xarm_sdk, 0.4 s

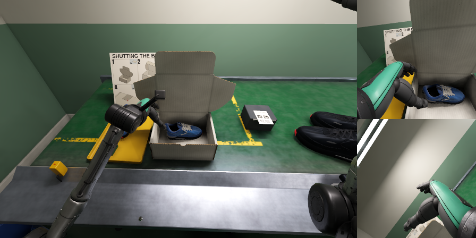R 485 -195 554, 63 77 13, 76 -64 11, 96, tips 15 -12 123, 21 106 124, 4 106 125, -13 107 122, -28 104 102. L 562 92 147, 36 -42 -83, -90 -41 -18, 85, tips 15 3 124, 21 -97 126, 4 -97 126, -13 -97 122, -28 -97 106. Base. Head 2 35. Camera 138 3 513, 75 3 -66, 3 -100 0
right.set_servo_cartesian([485.2, -194.7, 554.4, 40.8, -80.4, -170.6])
right.set_gripper_position(850)
right.move_thumb(15.0, -12.0, 123.1)
right.move_index(21.1, 105.6, 124.2)
right.move_middle(4.0, 106.2, 125.3)
right.move_ring(-12.5, 106.7, 121.6)
right.move_little(-28.1, 104.4, 102.2)
left.set_servo_cartesian([561.7, 92.3, 147.2, -167.9, -31.7, -72.0])
left.set_gripper_position(752)
left.move_thumb(14.7, 3.1, 124.2)
left.move_index(20.7, -96.9, 125.6)
left.move_middle(3.7, -96.7, 125.6)
left.move_ring(-12.8, -97.1, 122.0)
left.move_little(-27.6, -96.9, 106.2)
base.move(0.0, 0.0, 0.0)
head.move(2.0, 35.0)

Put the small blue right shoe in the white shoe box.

right.set_servo_cartesian([485.3, -194.8, 554.3, 40.8, -80.4, -170.6])
left.set_servo_cartesian([570.6, 141.4, 144.2, -174.4, -33.4, -51.3])
left.set_gripper_position(753)
left.move_thumb(14.8, 2.7, 124.2)
left.move_index(20.7, -97.4, 125.5)
left.move_middle(3.7, -96.9, 125.6)
left.move_ring(-12.8, -96.5, 121.9)
left.move_little(-27.6, -97.1, 106.3)
